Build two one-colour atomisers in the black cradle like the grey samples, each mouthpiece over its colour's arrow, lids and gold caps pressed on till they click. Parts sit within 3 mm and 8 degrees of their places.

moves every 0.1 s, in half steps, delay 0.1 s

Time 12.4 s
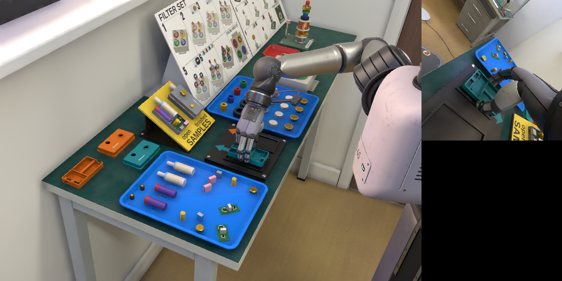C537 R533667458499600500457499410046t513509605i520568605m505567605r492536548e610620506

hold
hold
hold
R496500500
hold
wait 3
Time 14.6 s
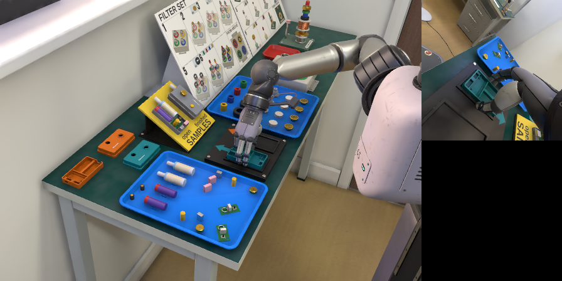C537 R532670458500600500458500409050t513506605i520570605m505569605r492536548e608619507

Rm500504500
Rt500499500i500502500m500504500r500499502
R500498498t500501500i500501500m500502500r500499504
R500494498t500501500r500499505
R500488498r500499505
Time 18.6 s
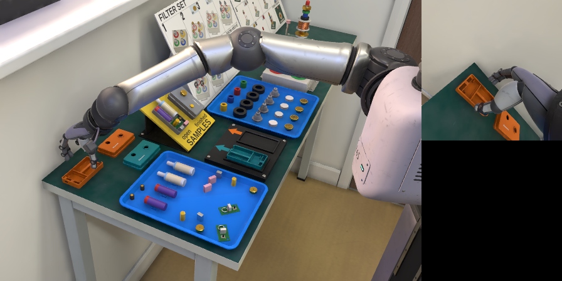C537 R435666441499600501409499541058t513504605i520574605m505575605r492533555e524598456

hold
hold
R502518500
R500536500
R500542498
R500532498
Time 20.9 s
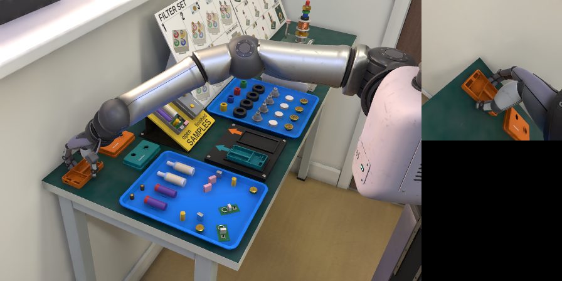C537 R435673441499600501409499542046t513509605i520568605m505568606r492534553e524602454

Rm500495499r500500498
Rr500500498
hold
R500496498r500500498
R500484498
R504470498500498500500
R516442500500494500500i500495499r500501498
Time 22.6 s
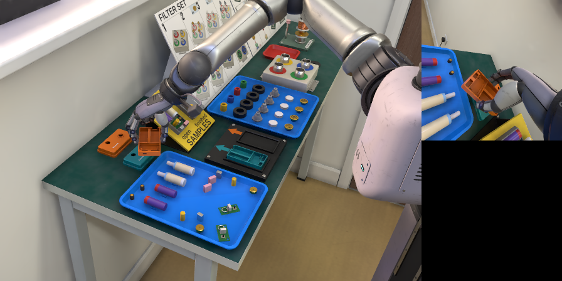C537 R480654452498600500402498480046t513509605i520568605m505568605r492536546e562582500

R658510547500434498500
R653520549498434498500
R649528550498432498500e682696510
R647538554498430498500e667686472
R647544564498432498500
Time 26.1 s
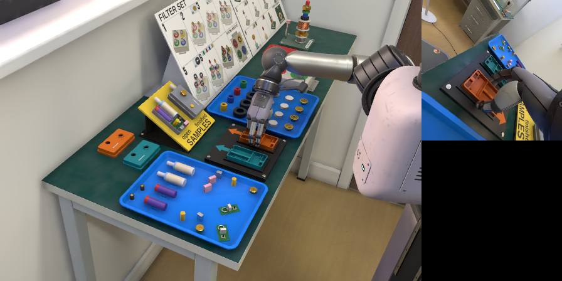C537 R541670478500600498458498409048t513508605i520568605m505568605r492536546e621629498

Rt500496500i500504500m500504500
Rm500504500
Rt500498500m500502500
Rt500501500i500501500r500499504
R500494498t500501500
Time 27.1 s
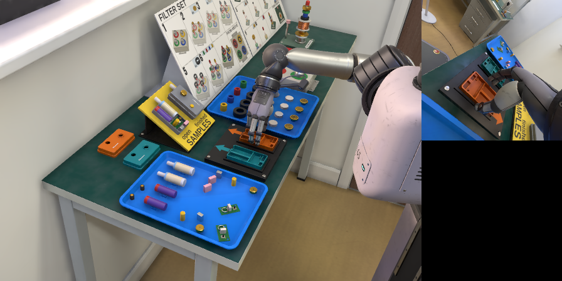C537 R541667477500600498458498409056t513505605i520573605m506573605r492534554e621629499

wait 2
Ri499501500
Rt500499500i499503500m499496499
Rt500494500i497508500m499482492
Rt500489499i495512499m499470477
Rt500487498i494512498m500470466
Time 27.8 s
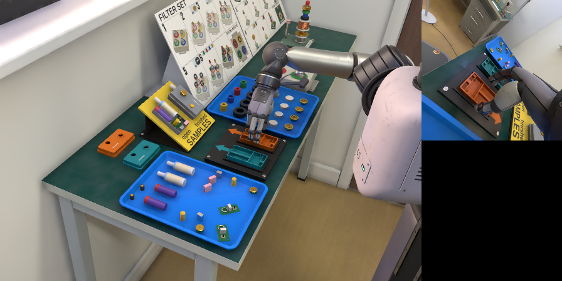C537 R541666477500600498458498409056t513503605i519577606m505567603r492534555e621628499

Rt500490498i497508498m499482469
Rt500494499i498504499m501493480
Ri498501500
Rm501500496
Rm500500498
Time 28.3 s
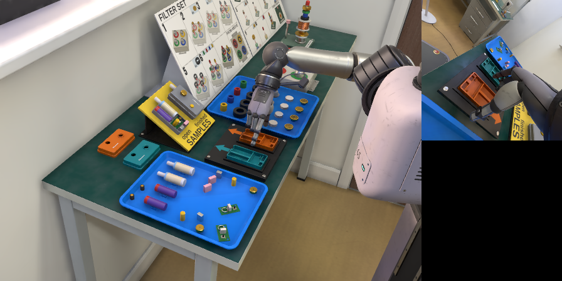C537 R541666477500600498458498409061t512489603i514589604m505537564r492534555e621628499

R498500498t500509501i500496501
R489498489500504498500t500512501i500489501
R475496475500510498500t500515501i500489501
R450494450500522500500t500513500i500487500
R428494425502532500500t500513500i500487500e446480528
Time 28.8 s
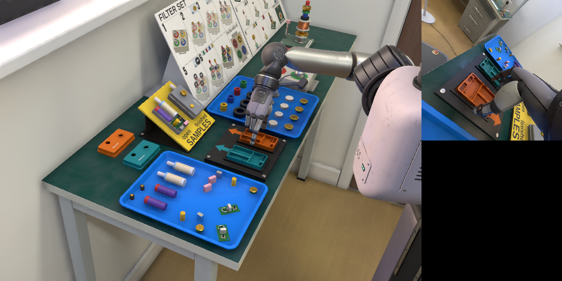C537 R538666475501600498455499411042t513502604i513578605m505537562r492534555e618627501

R414492397502542500500t500513500i500488500e423464539
R410494378502548502500t500512500i500488500
R422494378500546502500t500509500i500488500
R441496390500542504500t500508500i500493500
R456498400500538502500t500502500i500495500e352336510
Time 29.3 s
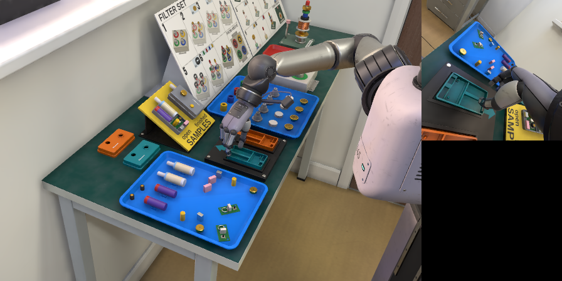C537 R523665456501600500432501427017t513519605i513561605m505537562r492534555e602616508

R468498399500536502500t500503500i500497500
R475500388498534502500t500502499i500496499
R480500379498536502500t500502500i500498500
R486500363498542502500t500503499i500497499
R492498348498548502500t500501500i500500501
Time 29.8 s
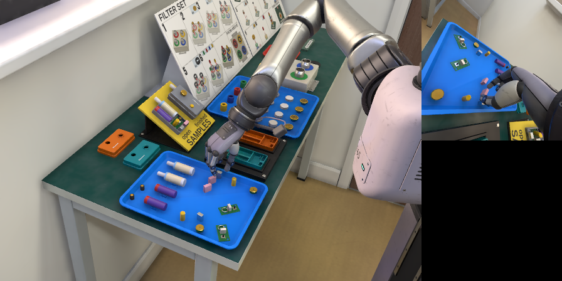C537 R515665432501600502413502451009t513524604i513554605m505537562r492534555e561587501

R503498343496548503500t500503499i500497499
R512498352496544503500t500498500i500501500
R518498387496534502500t500499501
R517496424498524502500
R511498459
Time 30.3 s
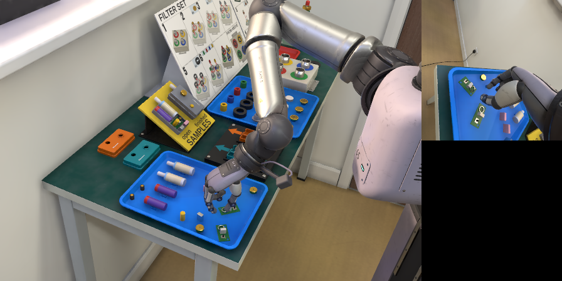C537 R515665405500600501402500478008t513524604i513554605m505537562r492534555e536588479

R506498481
hold
hold
hold
R500520500
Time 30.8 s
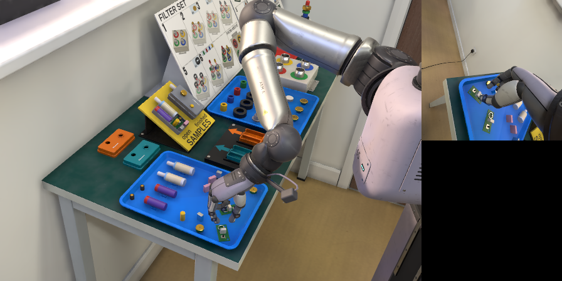C537 R517665400500600500401500484009t513524605i513554605m505537562r492534555e531589472

R498538500
R498544500
R500534500
hold
R502508498
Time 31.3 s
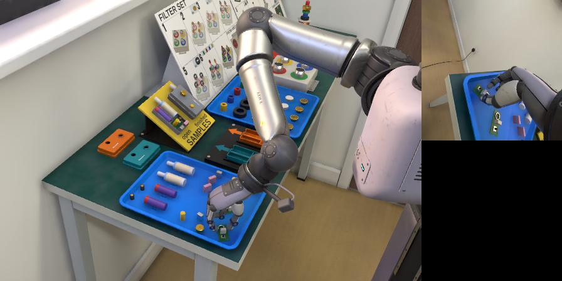C537 R516672400500600500401500484009t513524605i513554605m505537562r492534555e530593471

hold
hold
hold
Rt500506500i500498501
Ri500497501
Rt500506499i500496500
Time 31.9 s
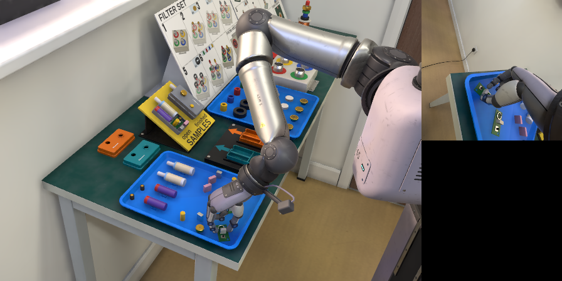C537 R516672400500600500401500484005t513528605i513553606m505537562r492534555e530594471

Rt500506500i501493500
Rt500502499i500497499
Rt500505498i501494498m500500499r500500499
Rt501508497i501492497m500500497r500500497
hold
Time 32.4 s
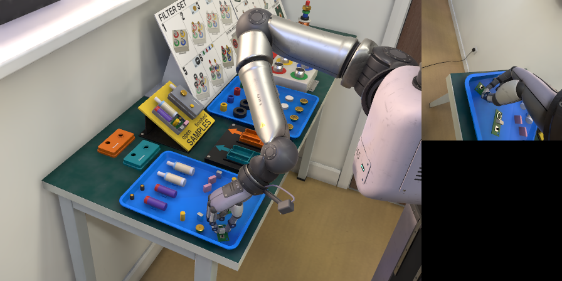C537 R516672400500600500401500484002t513529605i513550606m505537562r492534555e530594471

Rm500500497
Rm500500497r500500498
Rr500500498
hold
Rm500500497r500501498
R500492498
R500480498
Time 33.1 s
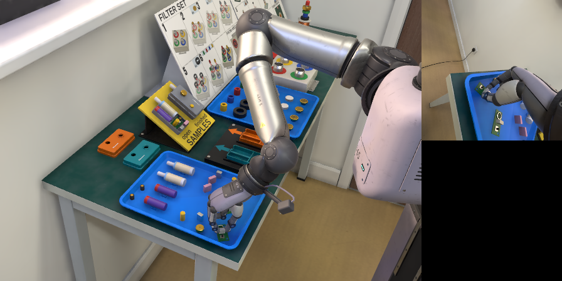C537 R516672400500600500401500484001t513530604i513550606m505537557r492534550e530594471

R497456508
R491432525m500500499r500501499
R479424554500504500500e554452571
R469432589500508500500e579464596
R461454622500512500500e603484615
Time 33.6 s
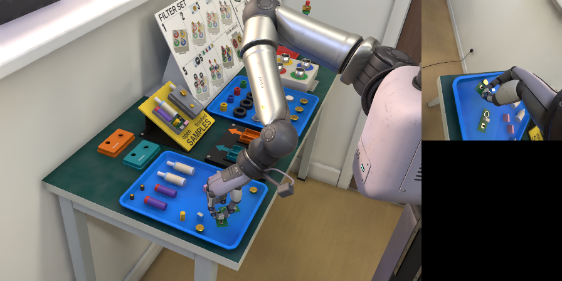C537 R514661406500600500401500485001t513530604i513550606m505537554r492535548e538586481

R460476646500514500500e623506619
R465490659500514500500e638524611
R475496662500514500500e647540598
R484498663500514500500
R495498661502516502500
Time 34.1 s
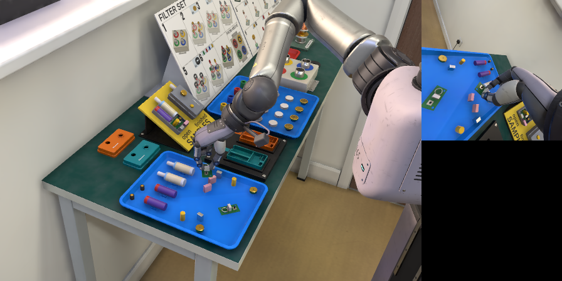C537 R507657434500600499400500494001t513530604i513550606m505537554r492536548e561588501

R505500660502516502500
R515500657502516502500
R528502654500516500500
R538502654500516500500
R550502651502514500500
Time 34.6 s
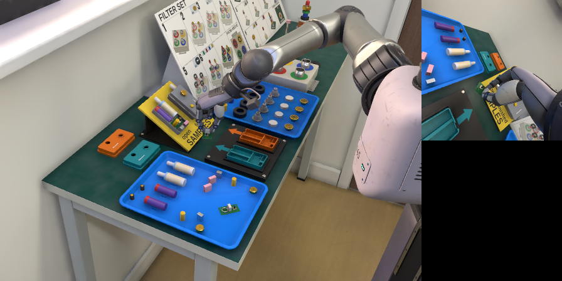C537 R508657469499600499400499505001t513530604i513550606m505537554r492536548e594605510

R561502650502514500500
R573504650502514500500
R583504649502516500500
R588504639502516500500
R590504626502514500500
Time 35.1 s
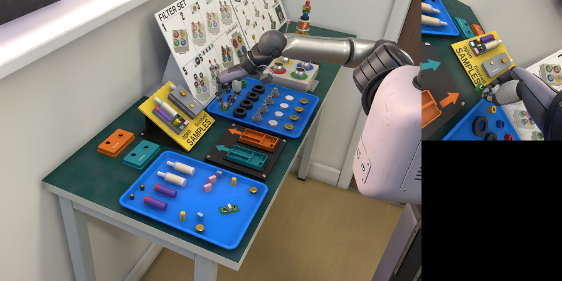C537 R521657502498600499401498516001t513530604i513550606m505537554r492536548e619621502

R579504600502510500500
R560502572502508498500
R537500545
hold
R505500507500502500500
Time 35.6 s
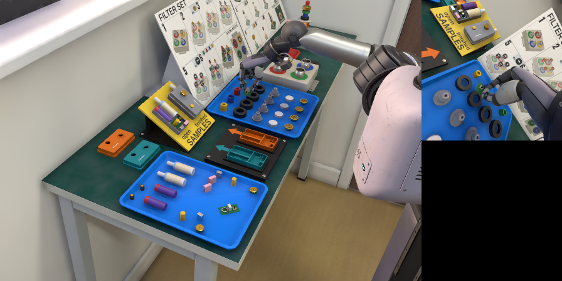C537 R536658522498600500403498524001t513530604i513550606m505537554r492536548e630625495

hold
hold
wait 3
R496498498
hold
hold
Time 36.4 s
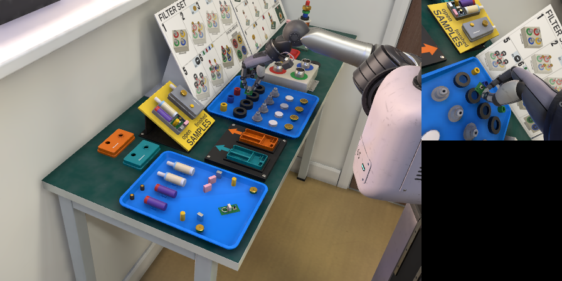C537 R537658523497600500403498524001t513530604i513550606m505537554r492536548e630625495

hold
B500501500
B501507497
B502518492
B503531487
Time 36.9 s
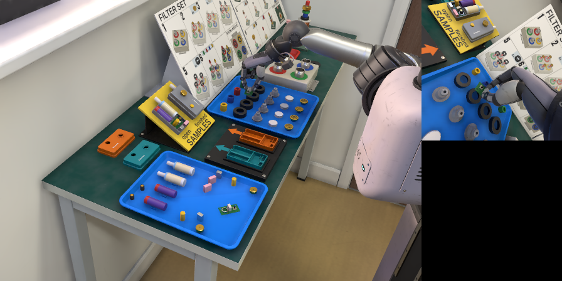C537 R537659522497600500403498525001t513530604i513550606m505537554r492536548e630625491

B504543483
B505552479
B506558476
B506561474
B506561474
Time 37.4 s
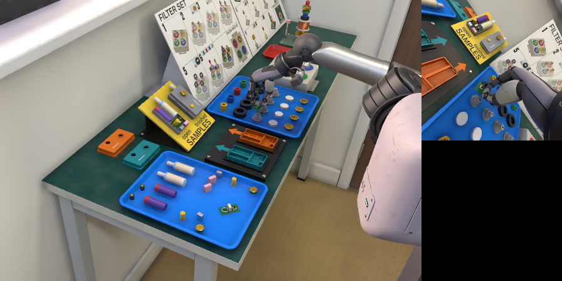C537 R542658500497600500405498532001t513530604i513550606m505537554r492536548e632625468

B506559475
B506554477
R498500500 B505546481
B503536485
B502524490
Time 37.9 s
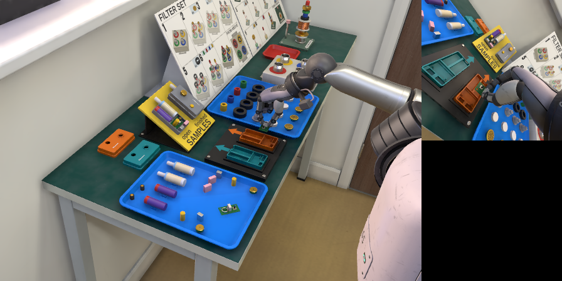C537 R545658475498600501409498541001t513530604i513550606m505537554r492536548e632625432

B501510495
hold
hold
hold
hold
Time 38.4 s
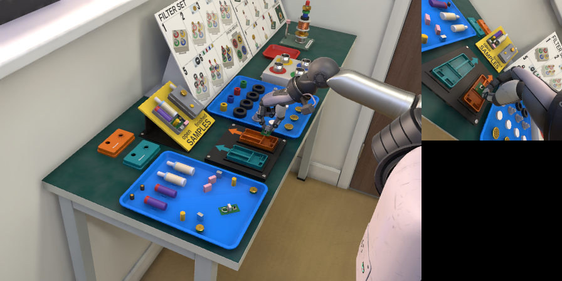C537 R545658474497600500409498542001t513530604i513550606m505537554r492536548e632625429

hold
hold
hold
R500506500
R500514502
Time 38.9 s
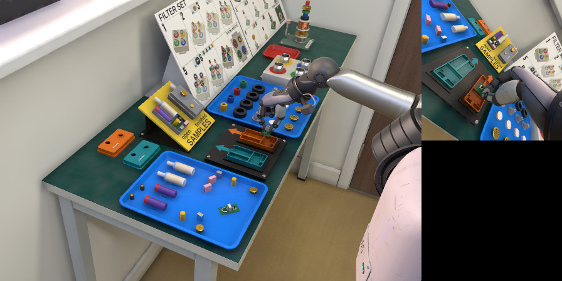C537 R545658474498600500409498542001t513530604i513550606m505537554r492536548e632625429

R502528504
R503536508
R503534508
R503528506
hold
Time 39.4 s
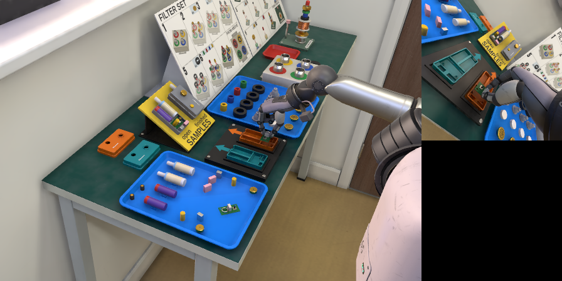C537 R546664475498600500409498541001t513530604i513550606m505537554r492536548e632625429

hold
hold
hold
R498502498
R500504498502500498500
R500510498
